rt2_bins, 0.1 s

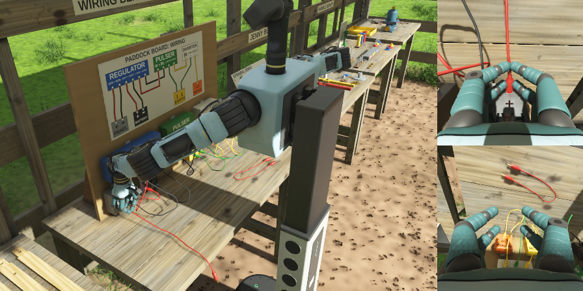R 293 -403 239, 7 2 -100, -18 98 1, 36, tips 19 -26 131, 19 26 131, -19 26 131, -19 -26 131. L 511 292 62, 1 1 -100, -1 100 1, 0, tips 19 6 128, 19 -7 129, -19 -12 130, -19 11 130. Base. Camera -446 1030 992, 49 -72 -49, -83 -56 -2

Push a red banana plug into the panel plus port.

0 128 128 128 128 128 128 173 128 128 128 128 128 128 128 128 128 128 128 128 122 129 128 128 128 128 255 128 128 128 128 128 128 128 128 128 128 128 128 128 128 128
